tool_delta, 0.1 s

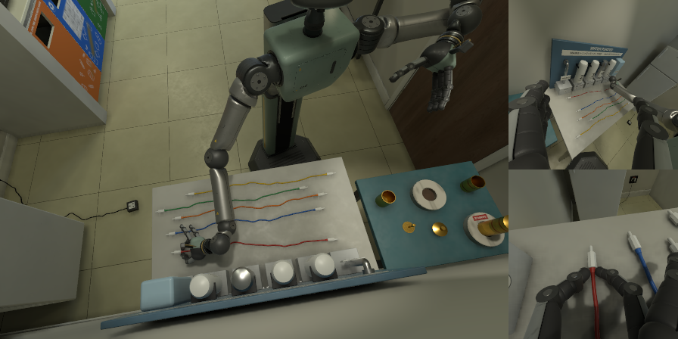R -362 1123 108, -78 62 -4, -6 -1 100, 6, tips 0 -13 144, 23 102 129, 0 10 147, -23 105 126. L 436 605 495, -56 37 -75, -83 -30 47, 126, tips 0 76 145, 23 -74 147, 0 -74 147, -23 -74 147. Base. Camera 1138, -5 92 40, 100 5 0

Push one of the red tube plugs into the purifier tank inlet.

R491504508499499500494t500503501i500501499m500499500r500498502 L501501502500500500500 B500500500
